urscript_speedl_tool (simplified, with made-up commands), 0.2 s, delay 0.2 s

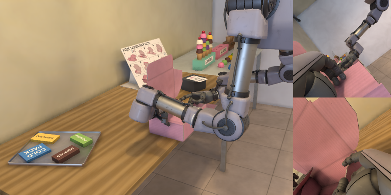R 187 540 1215, -53 22 -82, -84 1 55, 16, tips 26 46 93, 27 112 121, 5 40 64, -11 38 58, -27 36 54. L 74 511 1038, 31 83 46, -47 55 -69, 53, tips 15 -13 125, 24 -83 126, 5 -79 125, -14 -81 121, -35 -81 110. Base. Camera 1387, -2 37 93, 100 6 0

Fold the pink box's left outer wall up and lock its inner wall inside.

right: speedl(in_tool([0.000, 0.000, 0.000, 0.00, 0.00, 0.00]), a=5)
right: rq_move(210)
right: set_thumb([0.000, 0.000, 0.000])
right: set_index([0.000, 0.000, 0.000])
right: set_middle([0.000, 0.000, 0.000])
right: set_ring([0.000, 0.000, 0.000])
right: set_little([0.000, 0.000, 0.000])
left: speedl(in_tool([-0.003, 0.040, 0.060, -0.69, 0.03, 0.01]), a=5)
left: rq_move(122)
left: set_thumb([0.000, -0.018, -0.001])
left: set_index([0.000, 0.000, 0.000])
left: set_middle([0.000, 0.000, 0.000])
left: set_ring([0.001, 0.017, 0.001])
left: set_little([-0.002, 0.006, 0.002])
set_base([0.000, 0.000, 0.00])
